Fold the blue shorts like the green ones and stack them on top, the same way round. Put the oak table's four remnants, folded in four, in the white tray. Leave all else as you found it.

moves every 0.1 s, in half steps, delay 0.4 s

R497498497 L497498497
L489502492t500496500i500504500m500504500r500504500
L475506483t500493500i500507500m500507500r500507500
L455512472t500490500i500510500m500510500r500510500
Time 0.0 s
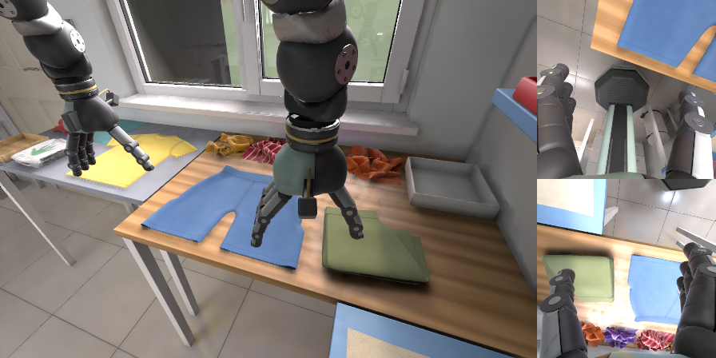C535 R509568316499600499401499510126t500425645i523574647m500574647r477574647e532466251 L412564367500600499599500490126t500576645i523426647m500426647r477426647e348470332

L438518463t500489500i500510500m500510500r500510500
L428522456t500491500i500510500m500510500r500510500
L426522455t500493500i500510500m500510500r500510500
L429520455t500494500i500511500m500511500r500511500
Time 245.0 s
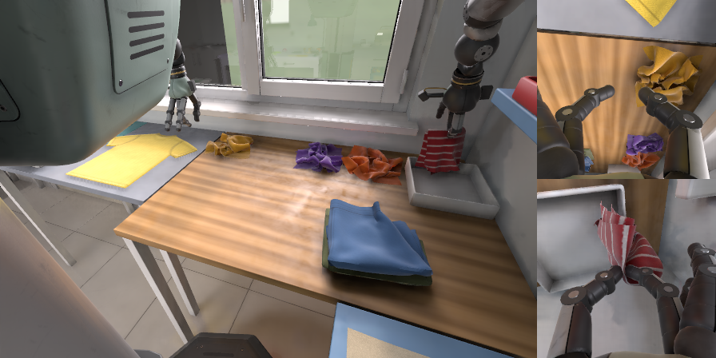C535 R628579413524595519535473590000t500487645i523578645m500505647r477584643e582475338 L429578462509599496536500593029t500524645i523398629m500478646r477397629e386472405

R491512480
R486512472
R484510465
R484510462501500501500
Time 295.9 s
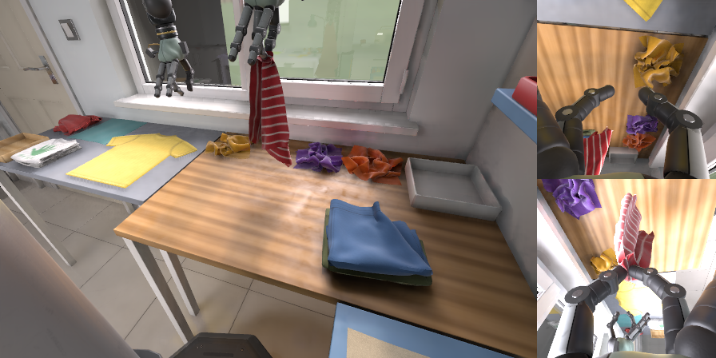C535 R495519408492599512456508411000t500492644i523603629m500509646r477602630e563425366 L429550462510599496536500593029t500524645i523398629m500478646r477397629e386444405

hold
hold
hold
hold
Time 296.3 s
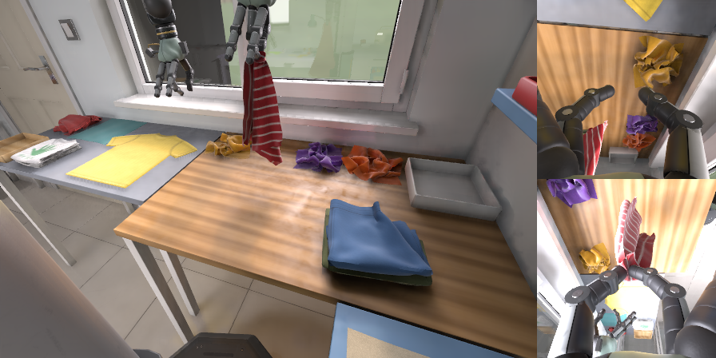C535 R493519408491599510463507407000t500492644i523603629m500509646r477602630e561425368 L429550462510599496536500593029t500524645i523398629m500478646r477397629e386444405

hold
hold
hold
hold
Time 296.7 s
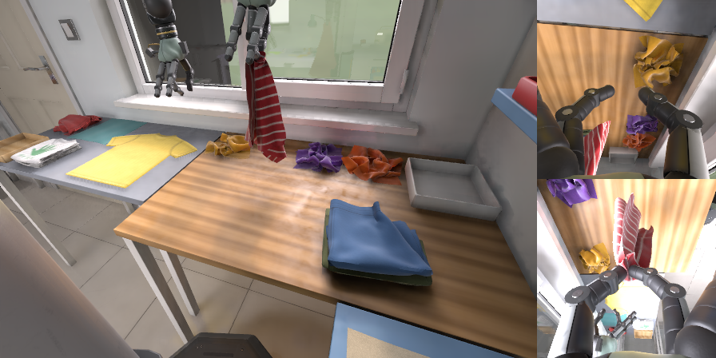C535 R493519408491599511463507407000t500492644i523603629m500509646r477602630e561425368 L429550462510599496536500593029t500524645i523398629m500478646r477397629e386444405

hold
hold
hold
hold
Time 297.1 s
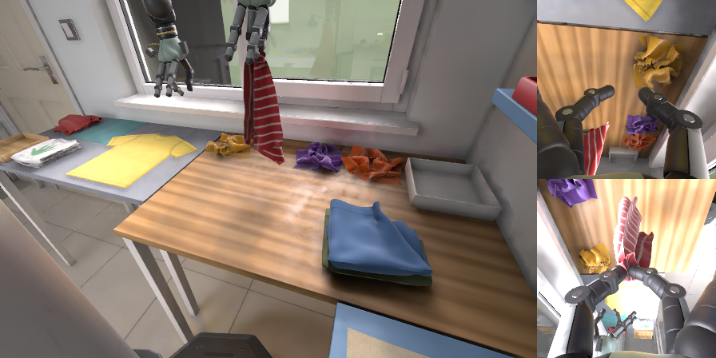C535 R493519408491599511463507407000t500492644i523603629m500509646r477602630e561425368 L429550462510599496536500593029t500524645i523398629m500478646r477397629e386444405

hold
hold
hold
hold
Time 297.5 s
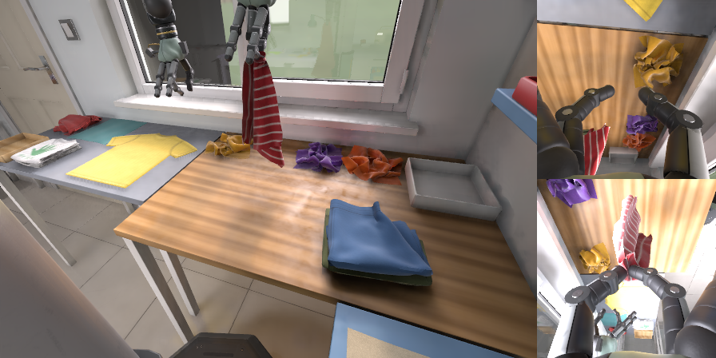C535 R493519408491599511463507407000t500492644i523603629m500509646r477602630e561425368 L429550462510599496537500593029t500524645i523398629m500478646r477397629e386444405

hold
hold
hold
hold
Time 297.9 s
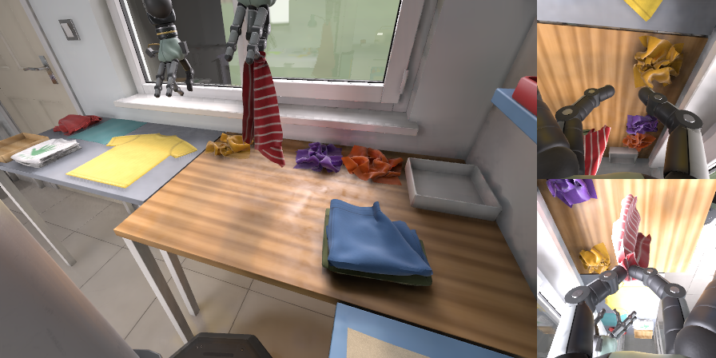C535 R493519408491599511463507407000t500492644i523603629m500509646r477602630e561425368 L429550462510599496537500593029t500524645i523398629m500478646r477397629e386444405

hold
hold
hold
hold
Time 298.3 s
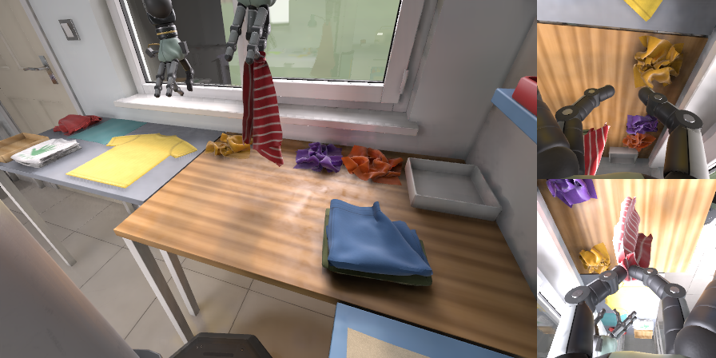C535 R493519408491599511463507407000t500492644i523603629m500509646r477602630e561425368 L429550462510599496537500593029t500524645i523398629m500478646r477397629e386444405

hold
hold
hold
hold
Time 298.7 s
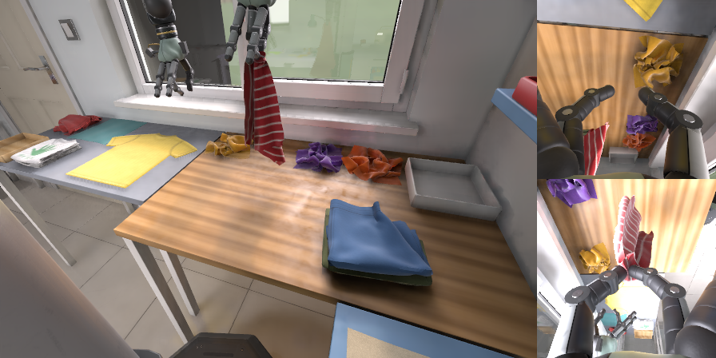C535 R493519408491599511463507407000t500492644i523603629m500509646r477602630e561425368 L429550462510599496537500593029t500524645i523398629m500478646r477397629e386444405

hold
hold
hold
hold
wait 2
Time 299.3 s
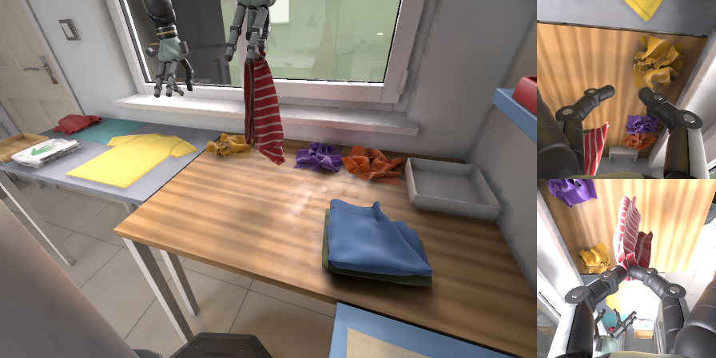C535 R493519408491599511463507407000t500492644i523603629m500509646r477602630e561425368 L429550462510599496537500593029t500524645i523398629m500478646r477397629e386444405

hold
hold
hold
hold
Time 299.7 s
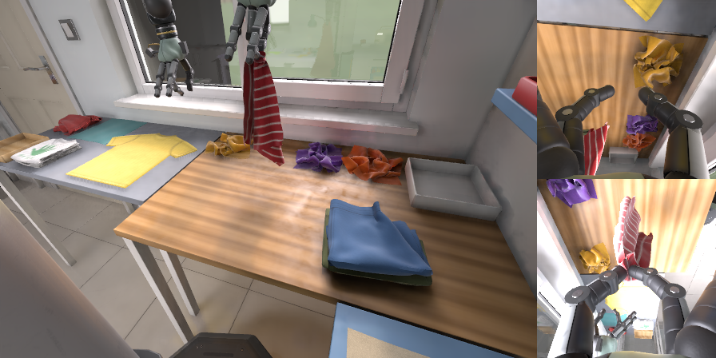C535 R493519408491599511463507407000t500492644i523603629m500509646r477602630e561425368 L429550462510599496537500593029t500524645i523398629m500478646r477397629e386444405

hold
hold
hold
hold
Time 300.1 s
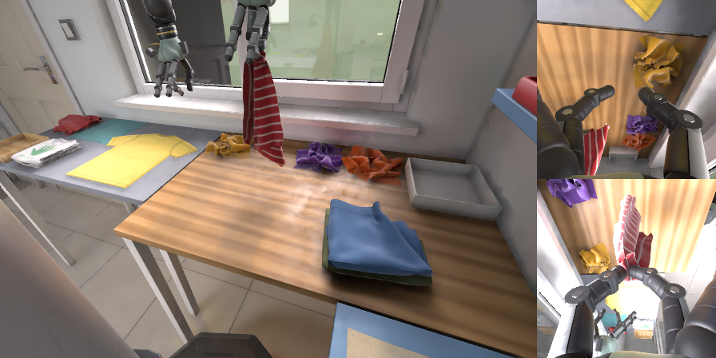C535 R493519408491599511463507407000t500492644i523603629m500509646r477602630e561425368 L429550462510599496536500593029t500524645i523398629m500478646r477397629e386444405

R484496501 L487500487
R467492507 L474500477
R448486513 L460502469
R434482519 L449504463
R429482520 L446504458
R432484520e438486540 L448504456
R434484519 L448504456
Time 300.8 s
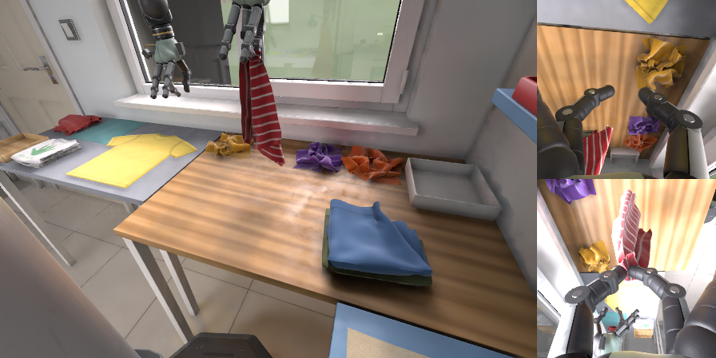C535 R489518409491599510463506407000t500492644i523603629m500509646r477602630e559424371 L426551459509599496536500593029t500524645i523398629m500478646r477397629e382443405

R434482519 L449504458
R432482520501500501500 L450504456
R432482520 L448506456
R434484519 L448506456
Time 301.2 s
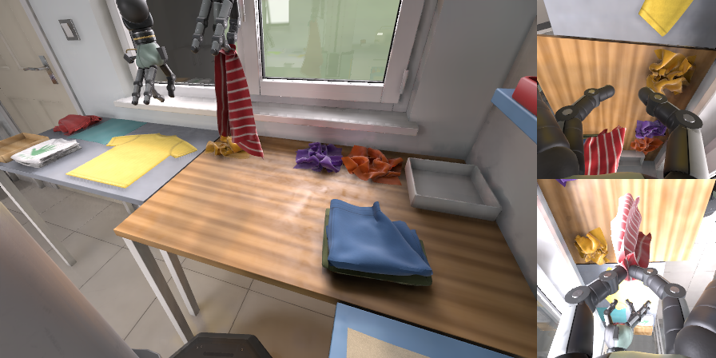C535 R474515414491599510463506407000t500492644i523603629m500509646r477602630e547421379 L415552450510599496536500593029t500524645i523398629m500478646r477397629e367441404

R436484519e434490521 L450504459
R448486516e441476511 L460502466
R465488510e453472504 L473500476
R483492506e473484501 L487500484
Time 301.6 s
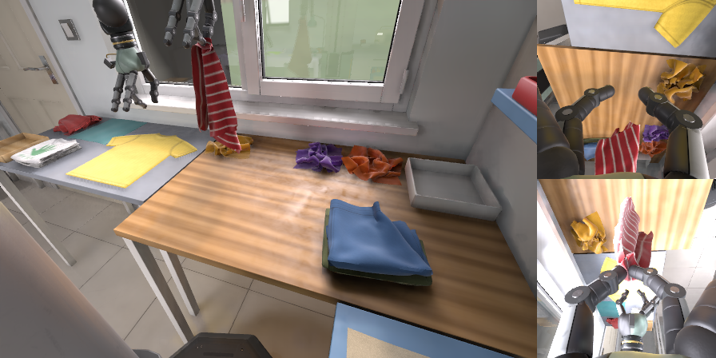C535 R459511419491599510463506407000t500492644i523603629m500509646r477602630e534419386 L403553442510599496536500593029t500524645i523398629m500478646r477397629e353440400

hold
R506500497
hold
hold
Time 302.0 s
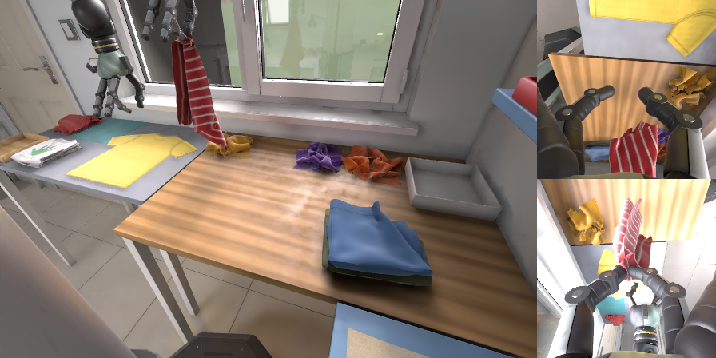C535 R448509422491599510463507407000t500492644i523603629m500509646r477602630e521415389 L395554435510599496536500593029t500524645i523398629m500478646r477397629e344439396

hold
R499506496e496510501 L500504497e506506503
R500518497e496522501 L500518497e506520503
R503532497e497536503 L503534497e506536503
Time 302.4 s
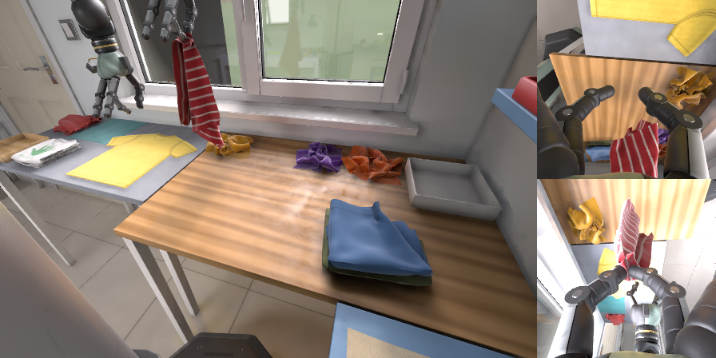C535 R449509423491599511463506407000t500492644i523603629m500509646r477602630e521414389 L396554435510599496536500593029t500524645i523398629m500478646r477397629e343439396

R504544499e497546503 L503544497e507544504
R503550497e497550503 L501548499e506548503
R503546497e497548503 L501544499e504548501
R501540496e497544503 L501540499e504544501
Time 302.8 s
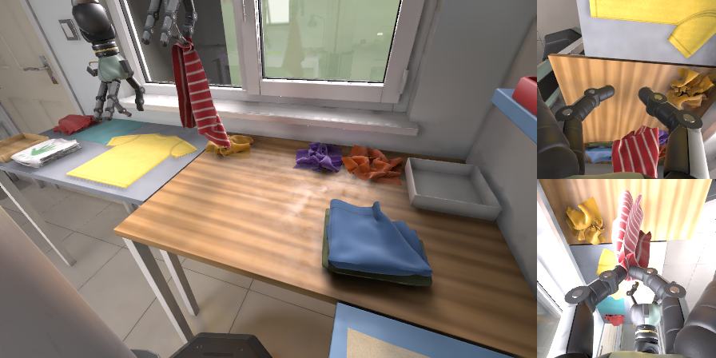C535 R448512422491599511463507407000t500492644i523603629m500509646r477602630e521416389 L395557435510599496536500593029t500524645i523398629m500478646r477397629e343441396

R501534496e496540501 L501534499e504540501
R501538496e496542501 L501538496e504542501
R501538499e496542501 L501536496e504540501
R501540499e497544503 L501538499e504542501
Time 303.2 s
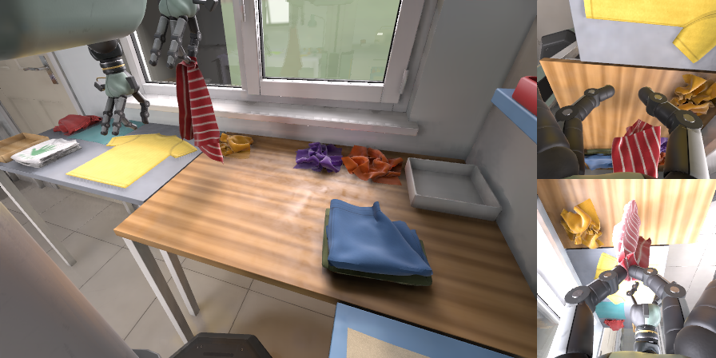C535 R448523423491599510463506407000t500492644i523603629m500509646r477602630e521426389 L396568435510599496537500593029t500524645i523398629m500478646r477397629e344451396

R501534499e499540501 L501534499e504540501
R503526497e499534499 L501528499e503534500
R503512497e499522499 L501512499e501520501
Re497510500
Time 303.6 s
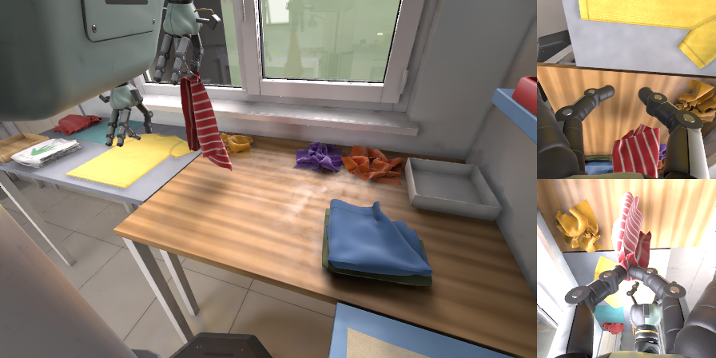C535 R448532422491599511463507407000t500492644i523603629m500509646r477602630e521434389 L395577435510599496536500593029t500524645i523398629m500478646r477397629e344459396

hold
hold
hold
hold
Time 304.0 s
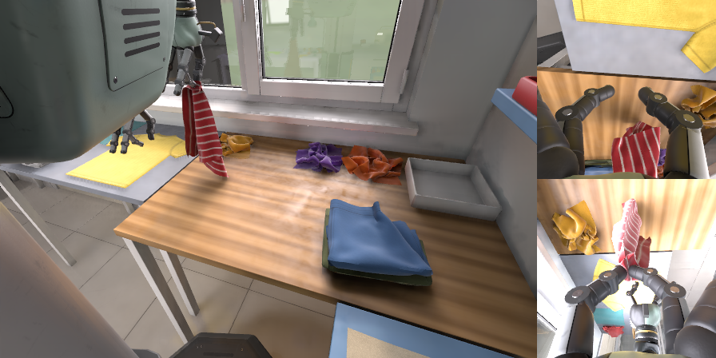C535 R448536423491599511463506407000t500492644i523603629m500509646r477602630e521441389 L396581435510599496536500593029t500524645i523398629m500478646r477397629e344466396

hold
hold
R513506493
R524514490497500500500 L504500496
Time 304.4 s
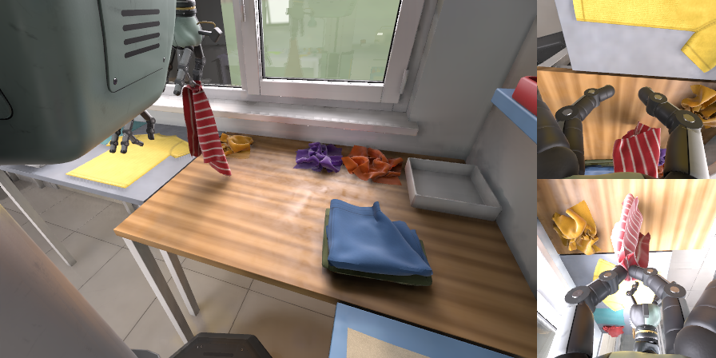C535 R448536423491599511463507407000t500492644i523603629m500509646r477602630e521441389 L396581435510599496536500593029t500524645i523398629m500478646r477397629e344466396

R537524486494500500500 L507500496
R547532482494500500500 L510500496
R552534482494500500500 L510500496
R549534482496500501500 L510500493
